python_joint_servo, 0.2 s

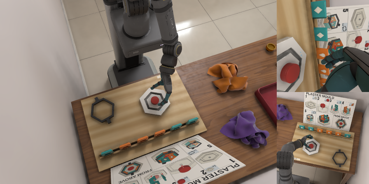R joints 3 18 16 136 -110 42 92, 449 -34 100, 7 -63 -77, 99 11 1, 72, tips 13 -3 105, 18 81 106, 3 82 106. Torso joints 534. Base. Camera 729 -212 870, -39 12 -91, 32 95 -1
arm.servo_j([0.051, 0.307, 0.287, 2.381, -1.926, 0.732, 1.602])
arm.gripper.move(0.072)
arm.move_thumb(0.013, -0.003, 0.105)
arm.move_index(0.018, 0.081, 0.106)
arm.move_middle(0.003, 0.082, 0.106)
torso.move(0.534)
base.move(0.000, 0.000, 0.000)

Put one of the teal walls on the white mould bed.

arm.servo_j([0.123, 0.208, 0.282, 2.298, -1.680, 0.453, 1.414])
arm.gripper.move(0.052)
arm.move_thumb(0.013, 0.009, 0.105)
arm.move_index(0.018, 0.071, 0.106)
arm.move_middle(0.003, 0.071, 0.106)
